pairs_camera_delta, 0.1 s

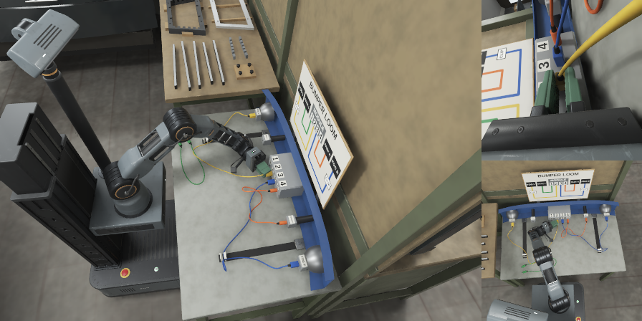R 104 48 1249, 59 68 -42, -4 55 84, 13. Base. Camera 1092, 3 -58 -81

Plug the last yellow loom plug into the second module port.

position x=+3 y=-1 z=+1 rotation rx=+0.1 ry=-0.5 rz=-0.6 grip=+12 | base forward=+0 left=+0 turn_left=+0.0
